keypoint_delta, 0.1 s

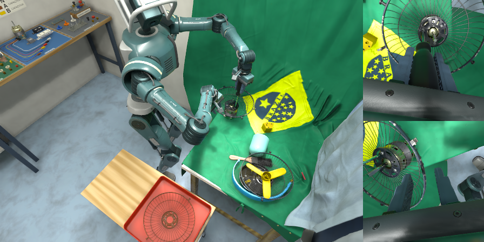R 167 924 812, 32 91 26, -70 41 -58, 35. L 290 841 881, -1 100 -1, -56 0 83, 29. Base. Camera 1820, -3 78 62, 100 4 0

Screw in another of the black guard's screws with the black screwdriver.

R500500500 L499500500512501468492501532 B500500500
